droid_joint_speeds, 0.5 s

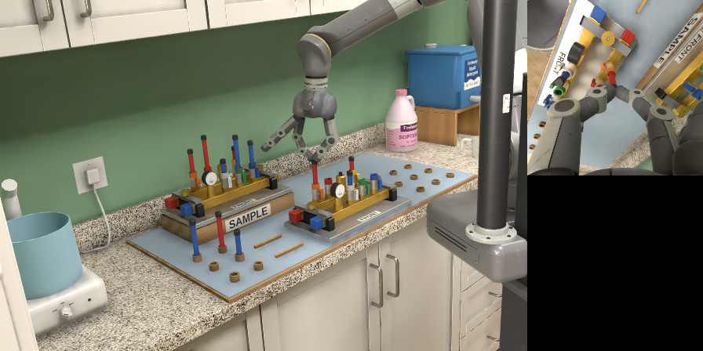R joints 9 19 55 105 -36 69 -22, 464 315 1083, 5 8 -100, 57 82 9, 0, tips 0 -11 175, 30 125 156, 0 9 178, -30 125 157. Torso joints 751. Camera -887 789 1502, 92 -23 -31, -27 -96 -9

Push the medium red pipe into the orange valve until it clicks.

[0.00, 0.07, 0.01, 0.03, -0.06, -0.07, 0.09, 1.00, 0.000, 0.028, -0.014, 0.000, -0.015, 0.011, 0.000, -0.039, -0.023, 0.000, -0.029, 0.021, 0.000]
